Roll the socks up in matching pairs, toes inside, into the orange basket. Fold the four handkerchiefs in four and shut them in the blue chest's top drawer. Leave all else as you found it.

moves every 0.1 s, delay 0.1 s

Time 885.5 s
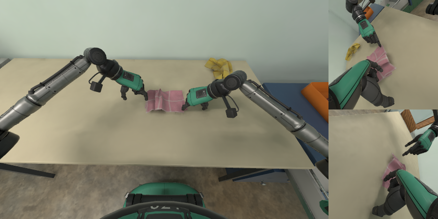C554 R538613334509596525400508502054t515500624i515594625m507543574r490540566l479539560e610573261 L473602342492599510400492496054t515501624i515406625m506456574r490460566l478460559e403564274 E500545

L502508503
L503511504
L504511504
L504511503
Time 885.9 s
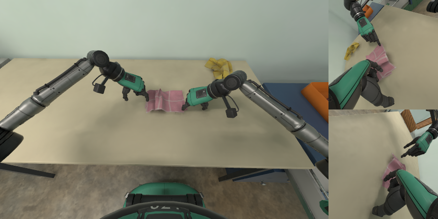C554 R538613335509596525400508502054t515500624i515594625m507543574r490540566l479539560e611573261 L474605343492599510400492496054t515501624i515406625m506456574r490460566l478460559e404565274 E500545

L503511503
L502510503
L501508501
L500508500
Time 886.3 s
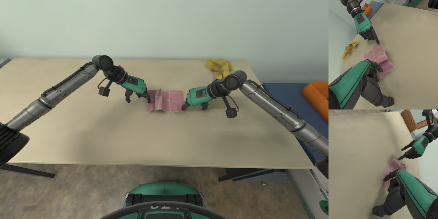C554 R538613335509596525400508502054t515500624i515594625m507543574r490540566l479539560e611573261 L475609344492599509400492496054t515501624i515406625m506456574r490460566l478460559e406567275 E500545

L500508500
L500506500
hold
hold
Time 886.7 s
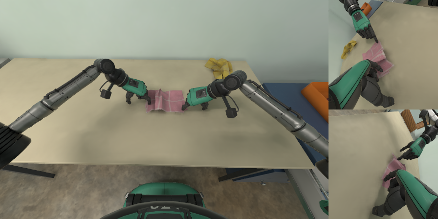C554 R538613335509596525400508502054t515500624i515594625m507543574r490540566l479539560e611573261 L475613344492599509400492496054t515501624i515406625m506456574r490460566l478460559e407568274 E500545

hold
hold
L500501500i499499500
L500502500
L500502500
Ri500500501 L500502500
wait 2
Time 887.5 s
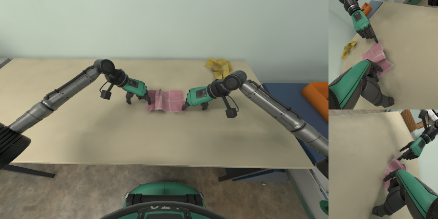C554 R538613335509596525400508502054t515500624i515594626m507543574r490540566l479539560e611573261 L475613344492599510400492496054t515501624i514406626m506456574r490460566l478460559e407568274 E500545

Ri500500499
hold
L497502500i501499499
Ri501500500 L494503500
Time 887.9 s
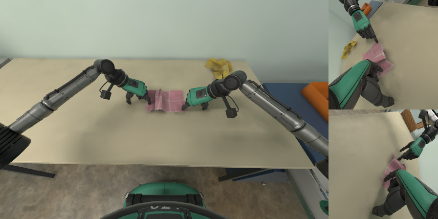C554 R538613335509596525400508502054t515500624i514594625m507543574r490540566l479539560e611573261 L475613344492599510400493496054t515501624i514406625m506456574r490460566l478460559e407568274 E500545

L491502500
L490502500500500501500i501503501
L490502500
L490502500i501505502
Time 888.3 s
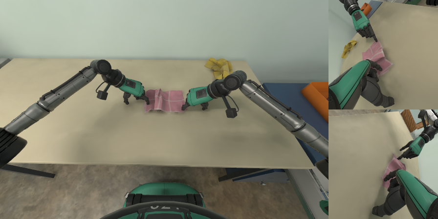C554 R538613335509596525400508502054t515500624i515595625m507543574r490540566l479539560e610573261 L472613344492599510400493496056t515501624i515402624m506456574r490460566l478460559e405568273 E500545

L489503500i501506501
L489503500i501507501
L490503500i501507501
L490503500
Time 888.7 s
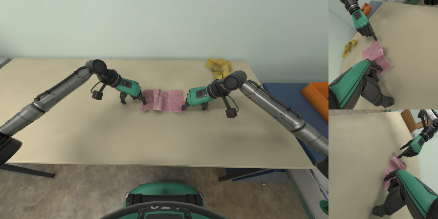C554 R538613335509596525400508502054t515500624i515595625m507543574r490540566l479539560e610573261 L468613344493599510400493496055t515501624i515404625m506456574r490460566l478460559e403567272 E500545

L489503500
L489503500i501506501
L489504500
Ri501499501 L489503500
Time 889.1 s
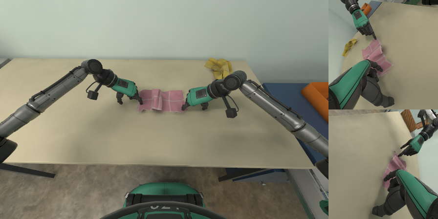C554 R538613335509596525400508502054t515500624i515595625m507543574r490540566l479539560e610573261 L464613344493599510400493496054t515501624i515405625m506456574r490460566l478460559e402567270 E500545

L489503500i500506501
L489503500
Ri501499500 L489504500i500505501
L490504500
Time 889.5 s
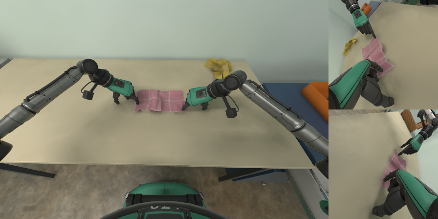C554 R538613335509596525400508502054t515500624i515594626m507543574r490540566l479539560e610573261 L461613344493599510400493496054t515501624i515407625m506456574r490460566l478460559e400566269 E500545

L492503500i501504501
hold
hold
hold
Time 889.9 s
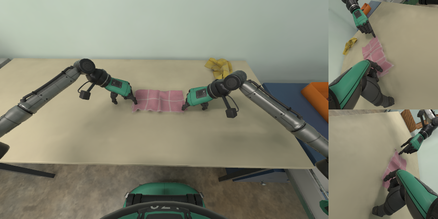C554 R538613335509596525400508502054t515500624i515594626m507543574r490540566l479539560e610573261 L458613344493599510400493496054t515501624i515406626m506456574r490460566l478460559e399566268 E500545

hold
R501500500 Li502504501
R503500501
R505500501
R506500501
R506500501i500499500
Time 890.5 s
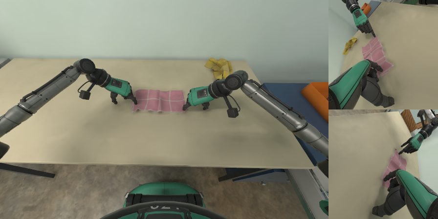C554 R539613335509596525400508502054t515500624i515594626m507543574r490540566l479539560e611573261 L458613344493599510400493496054t515501624i515406626m506456574r490460566l478460559e399566268 E500545

R506500501
R506500501
R506500501
R506501501
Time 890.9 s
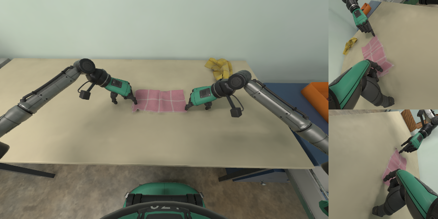C554 R542613335509596525400509502054t515500624i515594625m507543574r490540566l479539560e612572260 L458613344493599510400493496054t515501624i515406626m506456574r490460566l478460559e399566268 E500545

R505501501
R505500501
hold
R502500500
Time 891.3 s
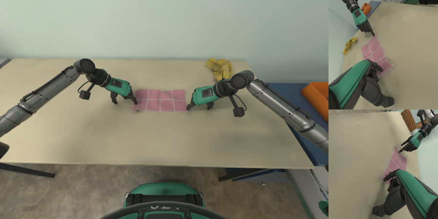C554 R544613335509596525400509502054t515500624i515594625m507543574r490540566l479539560e613571259 L458613344493599510400493496054t515501624i515406626m506456574r490460566l478460559e399566268 E500545

Li501504500
hold
hold
R499495500t500499500i499501500 L498499500
R499490500t500497500i499503500 L498494500t500503500i501501501
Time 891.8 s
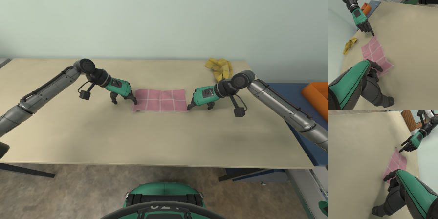C554 R544613335509596525400509502054t515500624i515594625m507543574r490540566l479539560e613571259 L458613344492599510400493496054t515501624i515406625m506456574r490460566l478460559e399566268 E500545

R500488501i500503500 L499490500
R499489501499500500500t500498500 L501488500t500501500i499498500
R494492505498500501500t500493499i500506499 L505491502t500504500i499492499
R488496510496500501500t500491499i500508499 L509496505499501499500t500509499i499488498
